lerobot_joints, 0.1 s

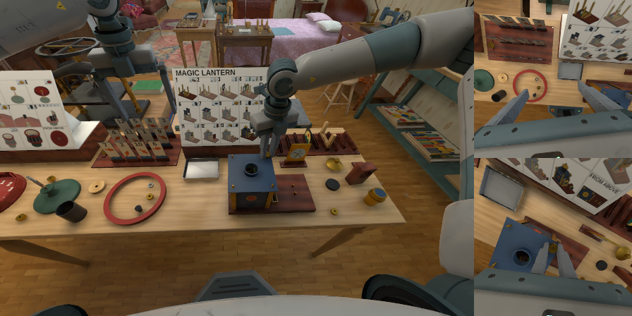R joints 112 33 -114 119 -79 71 63, 515 -140 168, 0 0 -100, 29 -96 0, 22. L joints 105 41 -85 102 -76 102 -107, 583 219 309, 0 0 -100, 18 -98 0, 128. Torso joints 694. Base. Camera 132 -5 607, 65 -5 -76, -8 -100 0
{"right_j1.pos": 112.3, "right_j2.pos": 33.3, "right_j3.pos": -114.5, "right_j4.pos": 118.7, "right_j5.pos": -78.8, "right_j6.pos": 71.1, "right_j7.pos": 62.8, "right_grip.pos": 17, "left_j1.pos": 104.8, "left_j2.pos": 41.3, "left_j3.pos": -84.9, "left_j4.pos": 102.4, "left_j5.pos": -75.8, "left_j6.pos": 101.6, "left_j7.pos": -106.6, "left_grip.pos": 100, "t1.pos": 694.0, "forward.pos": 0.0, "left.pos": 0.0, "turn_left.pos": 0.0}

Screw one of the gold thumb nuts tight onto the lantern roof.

{"right_j1.pos": 114.3, "right_j2.pos": 32.4, "right_j3.pos": -117.4, "right_j4.pos": 118.5, "right_j5.pos": -77.7, "right_j6.pos": 68.6, "right_j7.pos": 100.2, "right_grip.pos": 0, "left_j1.pos": 104.8, "left_j2.pos": 41.2, "left_j3.pos": -84.9, "left_j4.pos": 102.3, "left_j5.pos": -75.8, "left_j6.pos": 101.7, "left_j7.pos": -106.6, "left_grip.pos": 100, "t1.pos": 693.5, "forward.pos": 0.1, "left.pos": 0.0, "turn_left.pos": 0.0}
